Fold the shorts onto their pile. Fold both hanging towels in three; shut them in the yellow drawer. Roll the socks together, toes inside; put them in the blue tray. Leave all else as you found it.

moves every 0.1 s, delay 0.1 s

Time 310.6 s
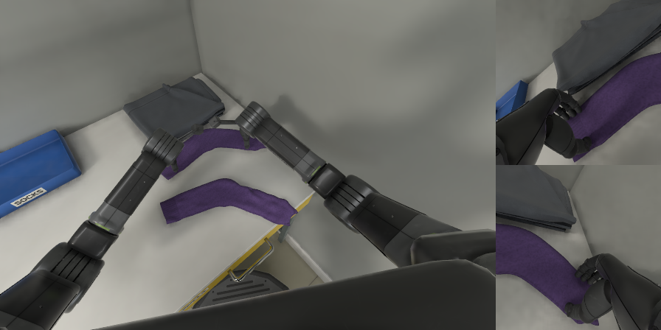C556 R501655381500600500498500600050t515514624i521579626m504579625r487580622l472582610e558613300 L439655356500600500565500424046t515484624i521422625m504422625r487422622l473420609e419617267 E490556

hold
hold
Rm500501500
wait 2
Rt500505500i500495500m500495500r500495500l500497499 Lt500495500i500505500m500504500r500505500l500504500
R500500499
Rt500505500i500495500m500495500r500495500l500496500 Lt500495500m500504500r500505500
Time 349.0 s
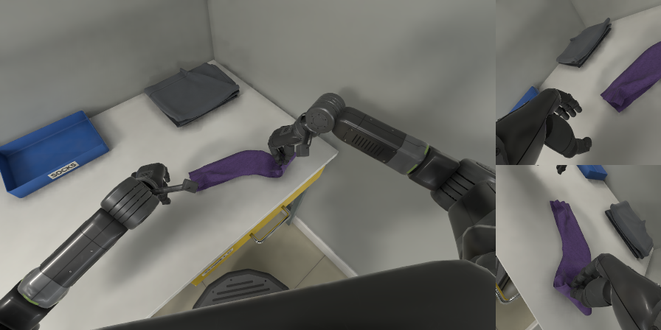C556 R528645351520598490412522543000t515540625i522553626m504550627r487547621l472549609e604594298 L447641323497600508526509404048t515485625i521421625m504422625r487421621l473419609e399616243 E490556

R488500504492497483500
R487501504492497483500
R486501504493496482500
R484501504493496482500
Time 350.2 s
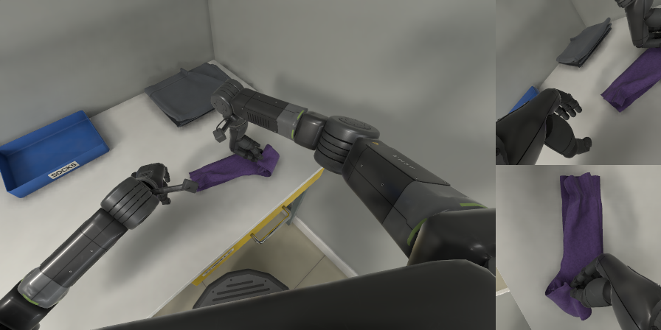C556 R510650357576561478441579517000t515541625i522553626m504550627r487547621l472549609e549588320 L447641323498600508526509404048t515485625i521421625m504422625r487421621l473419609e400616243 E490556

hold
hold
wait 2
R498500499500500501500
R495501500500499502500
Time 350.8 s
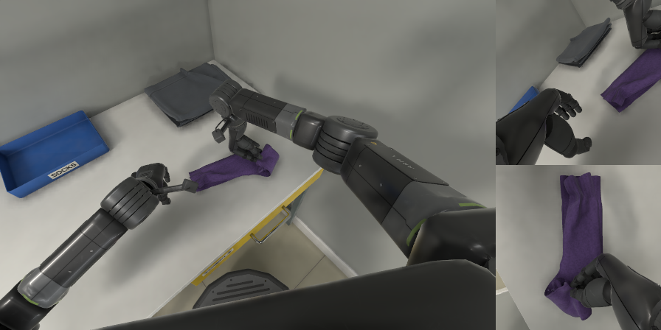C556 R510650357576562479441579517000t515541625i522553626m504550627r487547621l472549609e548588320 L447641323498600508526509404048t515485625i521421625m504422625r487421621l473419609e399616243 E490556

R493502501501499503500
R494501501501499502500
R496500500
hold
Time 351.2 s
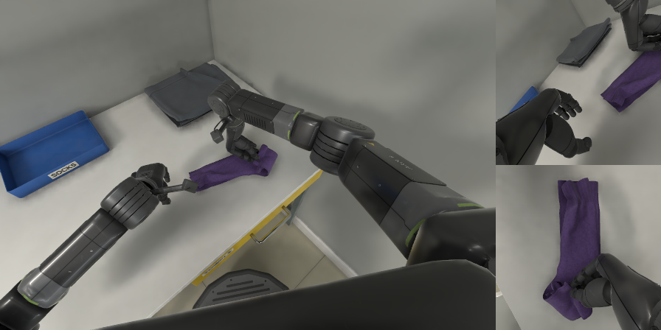C556 R507651358574564480438577516000t515541625i522553626m504550627r487547621l472549609e547588319 L447641323498600508526509404048t515485625i521421625m504422625r487421621l473419609e399616243 E490556

hold
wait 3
R502499499
hold
hold
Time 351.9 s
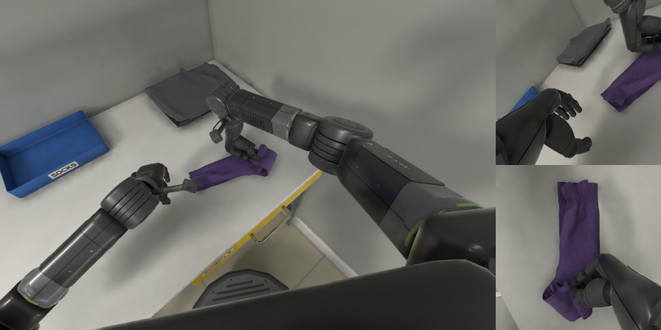C556 R507651358574564480438577516000t515541625i522553626m504550627r487547621l472549609e546588319 L447641323498600508526509404048t515485625i521421625m504422625r487421621l473419609e399616243 E490556

hold
R499496500501500503500t502521491i498488495m500493496r500501501l500501501
R498494501502500506500t501509496i499497498m500501498r500507501l498506501
R499495500t500495499i500510500m500511500r500514500l500514501
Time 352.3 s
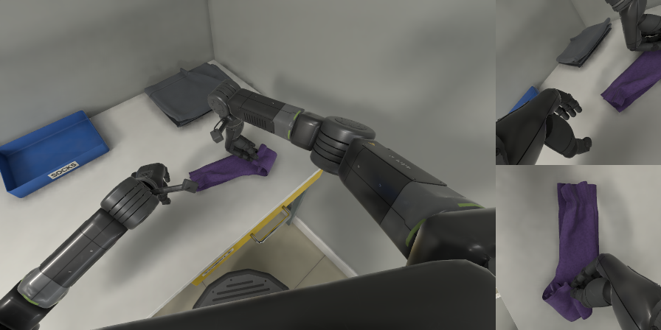C556 R506650358572566481436575517000t515540625i521554626m504550626r487548622l472550609e547588320 L447641323498600508526509404048t515485625i521421625m504422625r487421621l473419609e399616242 E490556

Rt500489500i500510499m500513500r500512500l501513500
R500499499t500487500i500509499m500512499r500509500l501509499
Rt500492500i500504499m500505499r500505500l501505499
Rt500498500i500501500
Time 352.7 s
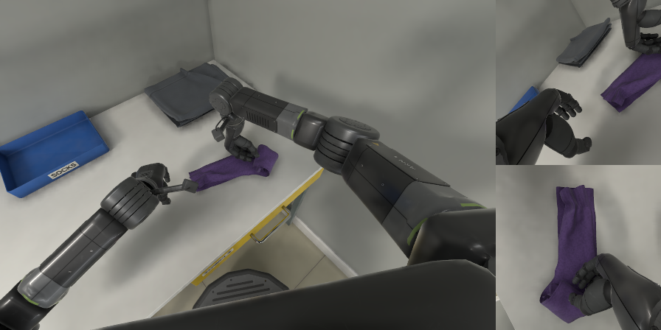C556 R506650358571568481434573518019t515530624i521564625m504564625r487562622l472564609e549588320 L447641323498600508526509404048t515485625i521421625m504422625r487421621l473419609e399616243 E490556

Ri500499500
R501498499500500501500t500497500i500503500m500503500r500504500l500504500
R499495500500500502500t500491500i500509500m500509500r500510500l500509500
R497491501501501504500t500488500i500512500m500511500r500511500l500512500
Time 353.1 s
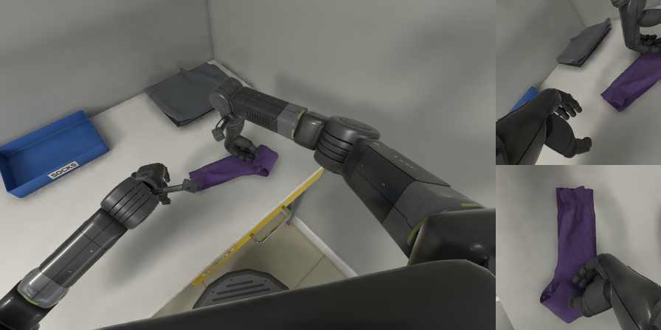C556 R506649358570569481434573518023t515528624i521566625m504566625r487566622l473568609e549588320 L447641323498600508526509404048t515485625i521421625m504422625r487421621l473419609e399616243 E490556

R494486501503501509500r500509500
R495483501504501513500i500504500
R501484499504502515500e532501499
R507486497505503517500
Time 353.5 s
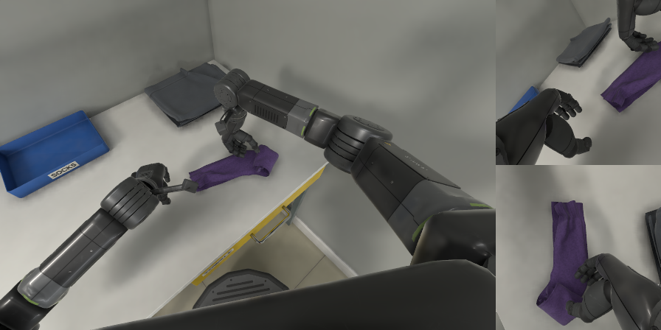C556 R503644359559579483424562522043t515518624i521576625m504576625r487577622l473579609e555588320 L447641323498600508526509404048t515485625i521421625m504422625r487421621l473419609e399616243 E490556

R512489496505503518500
R514490495505502518500
R516491494506502518500
R516493494506503518500
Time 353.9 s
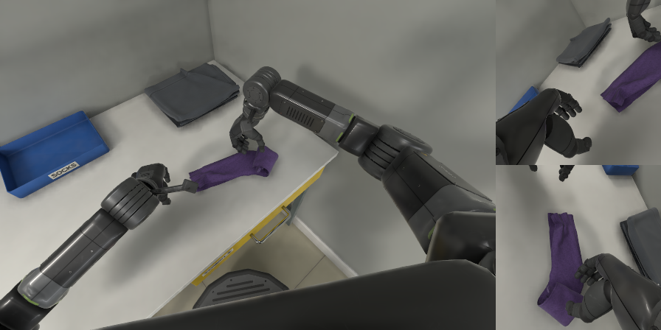C556 R506640358536593489412538528044t515517624i521576625m504576625r487577622l473579609e572591316 L447641323498600508526509404048t515485625i521421625m504422625r487421621l473419609e399616242 E490556

R516496494505503518500
R516497494505502518500
R517499493506502518500
R518500492507501518500
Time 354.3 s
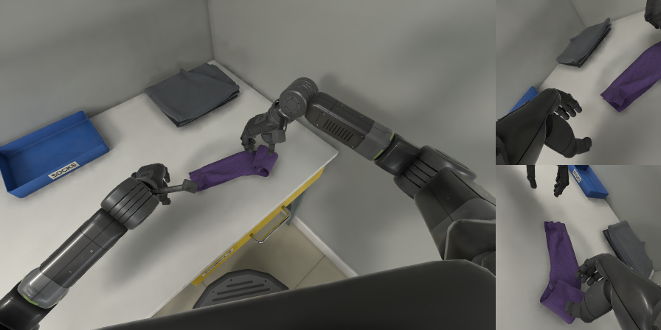C556 R512639356510599496406510534044t515517624i521576625m504576625r487577622l473579609e590596307 L447641323498600508526509404048t515485625i521421625m504422625r487421621l473419609e399616242 E490556

R519502492506501518500
R519502492506501518500
R518503492506501517500
R516504492507501517500
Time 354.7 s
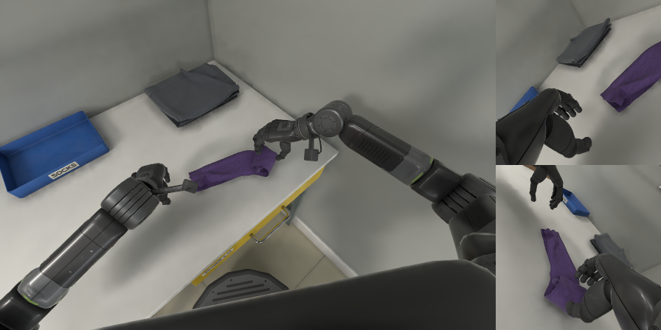C556 R519640353483598506408482535044t515517624i521576625m504576625r487577622l473579609e605598293 L447641323498600508526509404048t515485625i521421625m504422625r487421621l473419609e399616243 E490556

R512505494507501518500
R509507496507501518500
R505510498507502517500
R501515499506504517500
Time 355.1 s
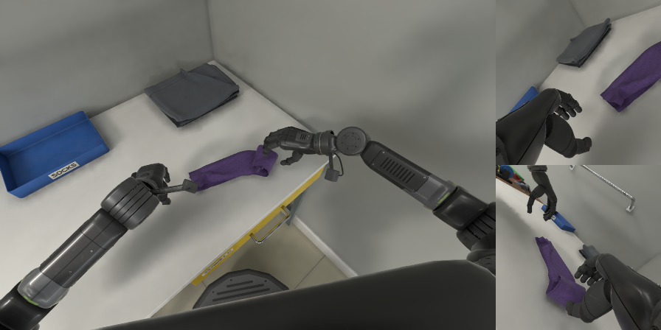C556 R523642351459589517417455533044t515517624i521576625m504576625r487577622l473579609e612601280 L447641323498600509526509404048t515485625i521421625m504422625r487421621l473419609e399616243 E490556

R500518500506504516500
R499519500506503513500
R496516501505502509500
R494511502503501505500
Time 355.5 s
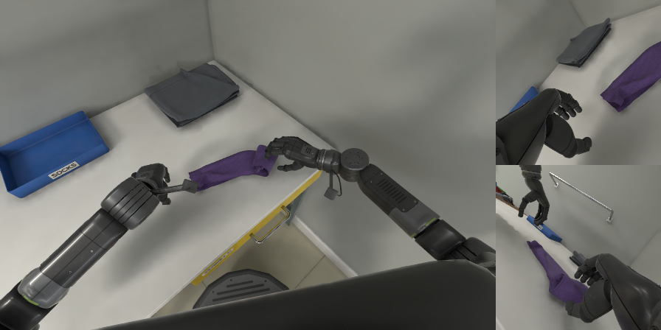C556 R523649351441577527431436532044t515517624i521576625m504576625r487577622l473579609e605613268 L447641323498600508526509404048t515485625i521421625m504422625r487421621l473419609e399616243 E490556

R495505502501500502500
hold
hold
hold
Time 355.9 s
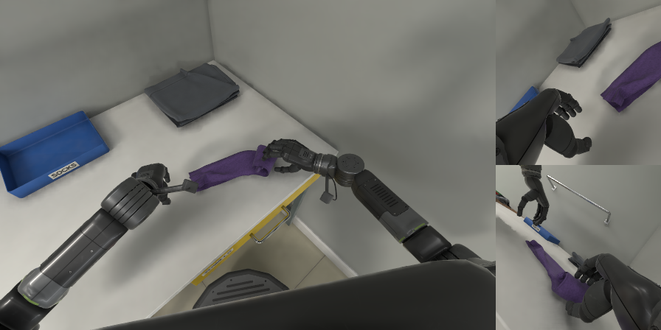C556 R521651352439574528433433532044t515517624i521576625m504576625r487577622l473579609e600617266 L447641323498600509526509404048t515485625i521421625m504422625r487421621l473419609e399616243 E490556

hold
hold
R498500501
hold
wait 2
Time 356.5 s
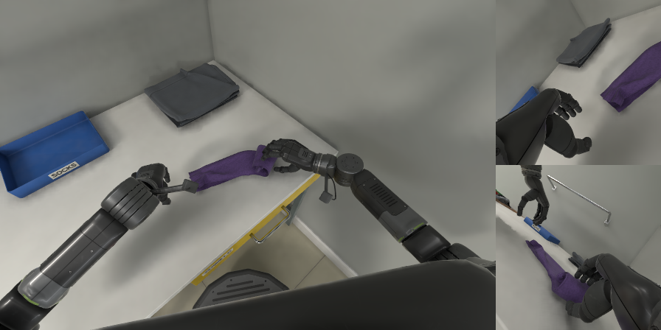C556 R521651352439574528433433532044t515517624i521576625m504576625r487577622l473579609e600617266 L447641323498600509526509404048t515485625i521421625m504422625r487421621l473419609e399616243 E490556

R499500500t500506500i500495500m500495500r500495500l500495500
R498501501
R498502501m500495500r500495500l500495500
R499502501t500504500i500496500m500495500r500495500l500495500
R499501501t500504500i500496500m500495500r500495500l500495500
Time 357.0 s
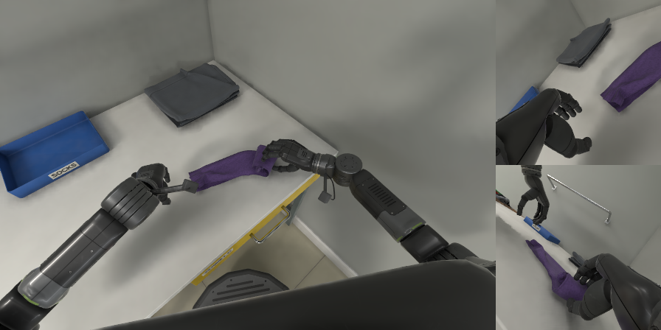C556 R520652353439574528433433532034t515523624i521572625m504571625r487572622l473574609e599618266 L447641323498600509526509404048t515485625i521421625m504422625r487421621l473419609e399616243 E490556

R498501501i500496500m500495500r500495500l500495500
R498502501t500504500i500496500m500495500r500495500l500495500
R498502501t500504500i500496500m500495500r500495500l500495500
R498502501t500504500i500496500m500495500r500495500l500495500
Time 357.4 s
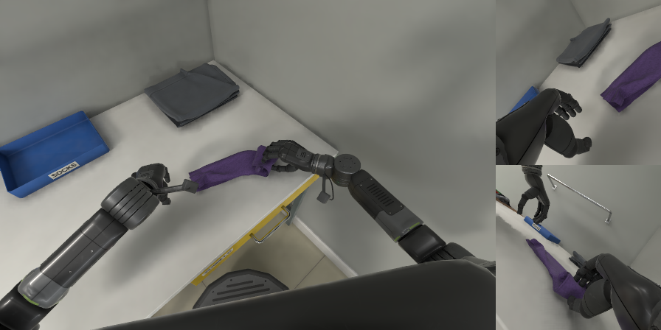C556 R520653353439574528433433532024t515527624i521567625m504565625r487566622l473568609e598618267 L447641323498600509526509404048t515485625i521421625m504422625r487421621l473419609e399616243 E490556

R498502501t500504500i500495500m500495500r500495500l500496500
R498501501t500504500i500495500m500495500r500494500l500496500
R498501501t500504500i500495500m500495500r500494500l500496500
R499501501t500504500i500495500m500494500r500494500l500496500
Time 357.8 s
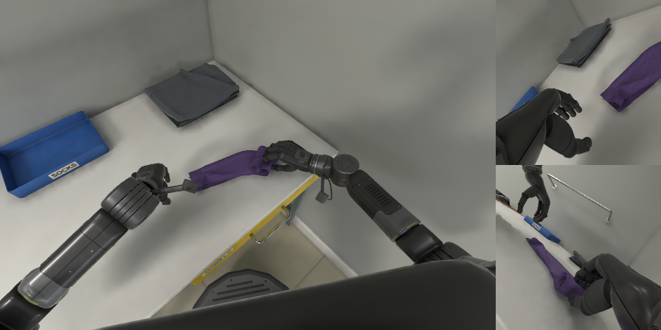C556 R519653353439574528433433531014t515532624i521562625m504559626r487559622l473562609e597619267 L447641323498600509526509404048t515485625i521421625m504422625r487421621l473419609e399616243 E490556

Rt499505500i500494500m500494500r500494500l500496500
Rt499505500i500494500m500494500r500494500l500496500
Rt500507500i500493500m500493499r501494499l500495500
Rt500503499i500492499m501492498r501494499l500495500
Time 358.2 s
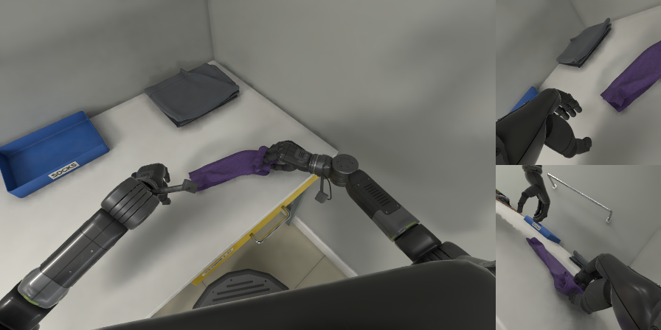C556 R519654354439574528433433531007t515534625i521557626m503555627r487552622l473557609e597619267 L447641324498600509526509404048t515485625i521421625m504422625r487421621l473419609e399616243 E490556

Ri500490498m501495498l500495500
Rt500510497i499492497m501494497l500495500
Rt501516496i499492497m500494497
Rt501518495i499492497m500493497r500499500
